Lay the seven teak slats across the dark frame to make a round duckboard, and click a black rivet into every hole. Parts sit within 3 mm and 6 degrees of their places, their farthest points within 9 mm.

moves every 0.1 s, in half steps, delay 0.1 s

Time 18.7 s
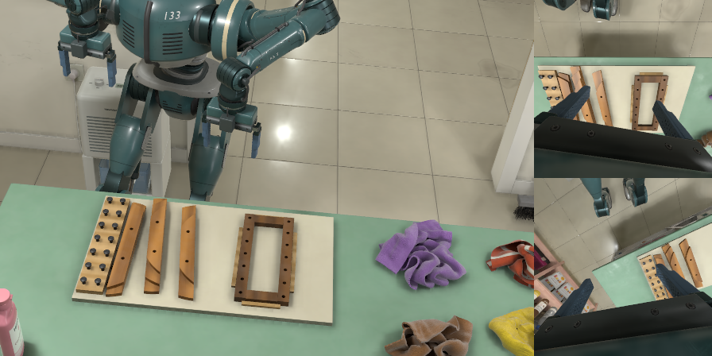C541 R406779657500600500596500470110e350737705 L495802624499600499596501471110e545738680

hold
B500501501
B502504503
B504507506
B505511508
B507515511
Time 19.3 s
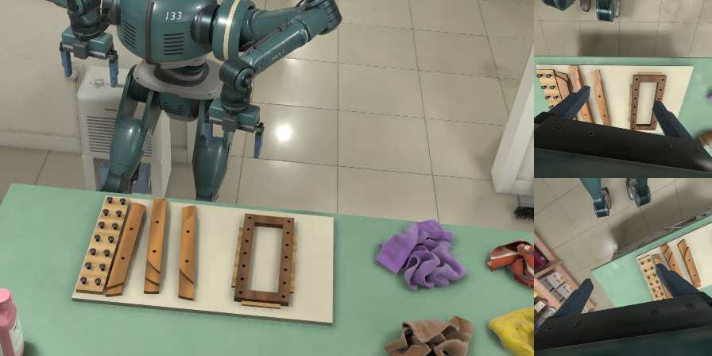C541 R409779655500600500596500472110e354737701 L498802623499600499596500473110e548738679

B508519514
B510522517
B511524519
B512527521
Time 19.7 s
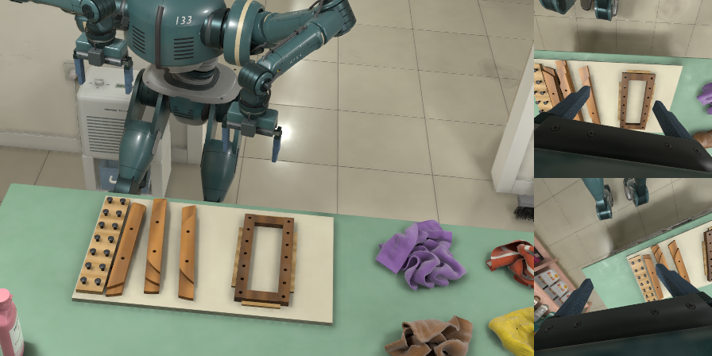C541 R421779647500600500597500476110e364737690 L511802619499600499597500477110e559738678

B513530523
B514533525
B515534526
B516536527
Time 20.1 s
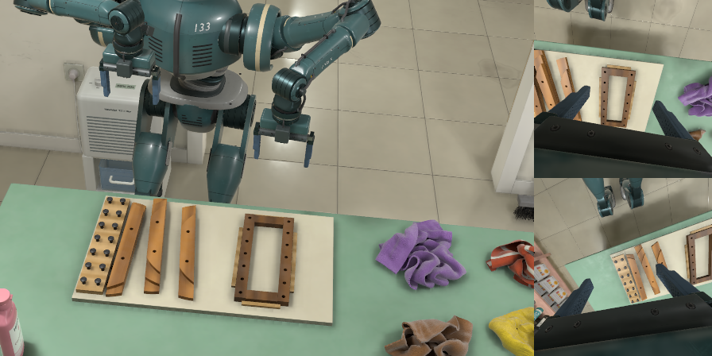C541 R440779636500600500599500483110e380737674 L532802615499600499599501484110e576738677

B517537529
B517538530
B517539530
B517540530
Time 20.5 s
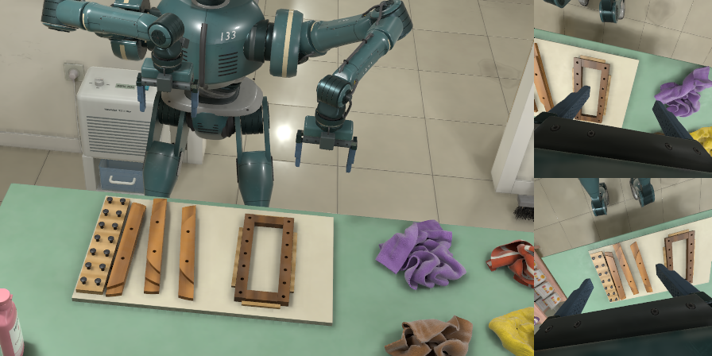C541 R464779624500600500600500492110e402737657 L557802611499600499600501493110e597738677

B517539530
B517539529
B517538529
B516537528
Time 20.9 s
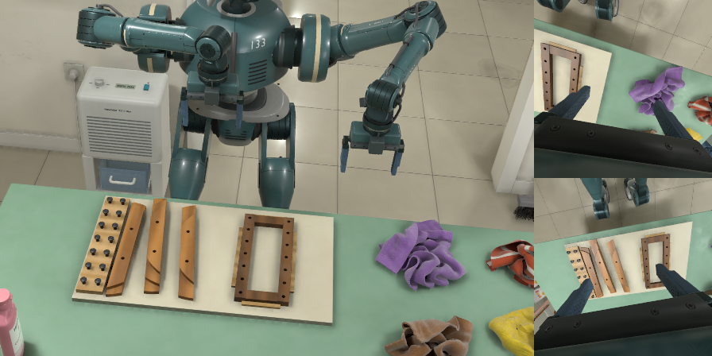C541 R490779615500600500600500501110e425737642 L584802610499600499600501502110e617738679

B515535527
B515533526
B514531524
B513529522
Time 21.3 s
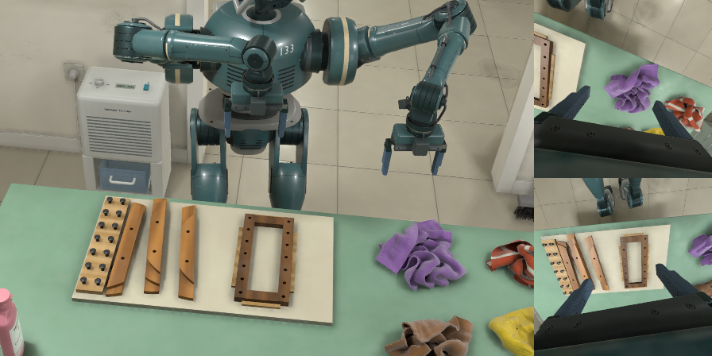C541 R513779608500600500600500509110e446737630 L608802611499600499600501510110e635738682

B512527520
B510524518
B509520516
B508516513
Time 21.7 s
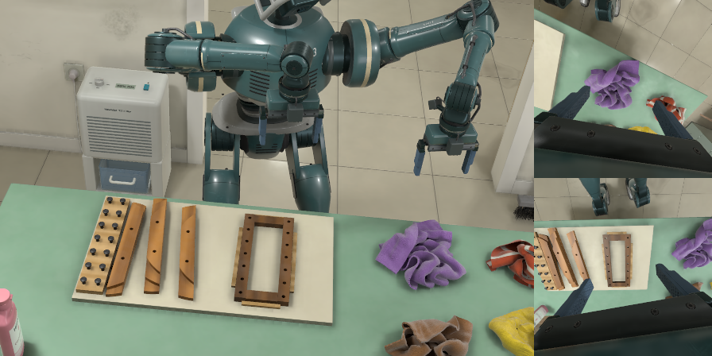C541 R531779605500600500599500515110e462737623 L626802613499600499599501516110e647738686

B506513510
B504510507
B503506505
hold
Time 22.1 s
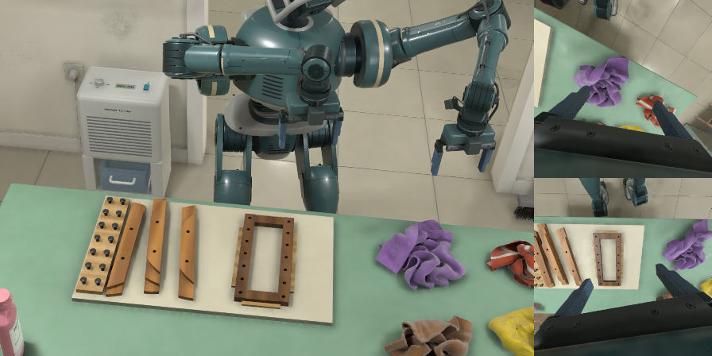C541 R540779604500600500598500517110e468737620 L634802615499600499598501518110e653738687

hold
hold
hold
hold
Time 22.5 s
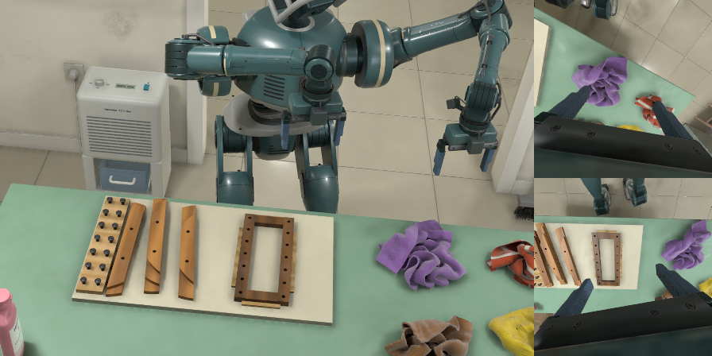C541 R540779603500600500598500518110e468737620 L634802615500600499598501519110e653738687

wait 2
E493500
E472502
E440504
E407507
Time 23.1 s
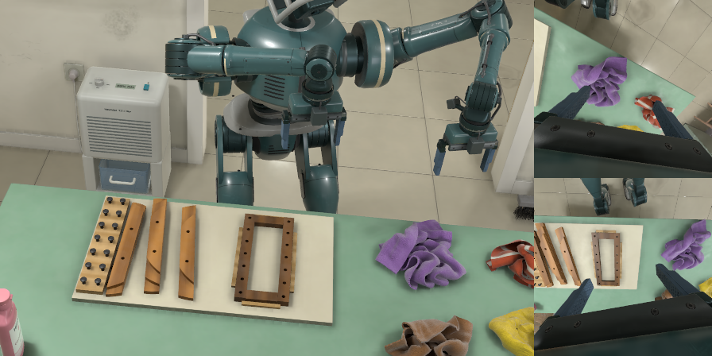C541 R540779603500600500598500518110e468737620 L634802615500600499598501519110e653738687

E379508
E361510
E355510
E363509
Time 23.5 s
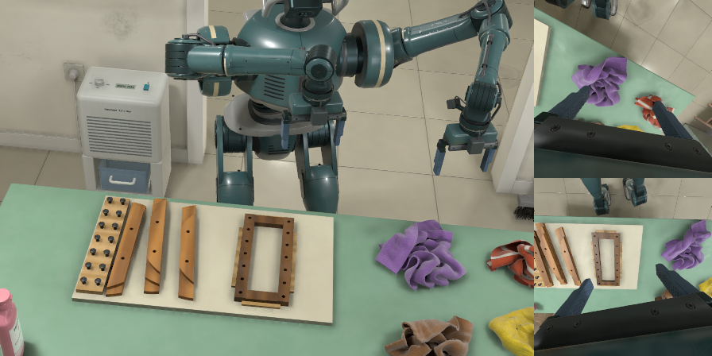C541 R540779603500600500598500518110e468737620 L634802615500600499598501519110e653738687

E383508
E414506
E449504
hold
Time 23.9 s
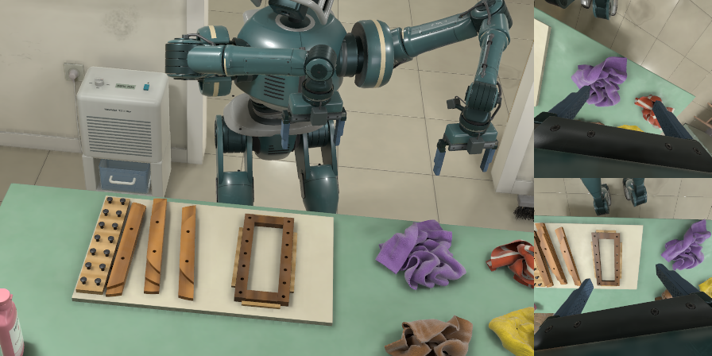C541 R540779603500600500598500518110e468737620 L634802615500600499598501519110e653738687

hold
hold
hold
hold
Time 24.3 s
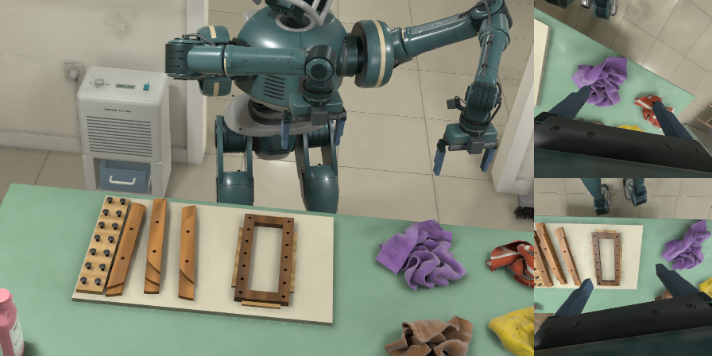C541 R540779603500600500598500518110e468737620 L634802615500600499598501519110e653738687

hold
R484516496500500500460
R463534492500502500460
R441554486500504500460
R427566482500504500500
